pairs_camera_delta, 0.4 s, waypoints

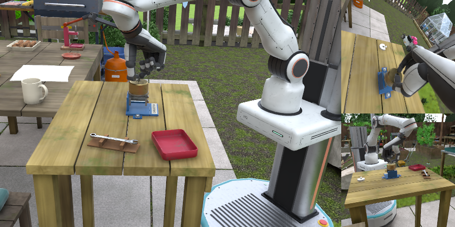R -103 -111 1147, -7 91 41, 52 -31 79, 2, tips 24 49 155, 26 85 157, 9 61 105, -14 57 94, -30 55 84. Base. Camera 477, 6 -91 -40

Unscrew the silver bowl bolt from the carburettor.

position x=+0 y=+2 z=+0 rotation rx=-0.6 ry=+2.5 rz=+0.3 grip=-1 thumb thumb_x=+0 thumb_y=+3 thumb_z=+0 index index_x=+0 index_y=-3 index_z=+0 middle middle_x=+0 middle_y=+0 middle_z=+0 ring ring_x=+0 ring_y=+0 ring_z=+0 little little_x=+0 little_y=+0 little_z=+0 | base forward=+0 left=+0 turn_left=+0.0
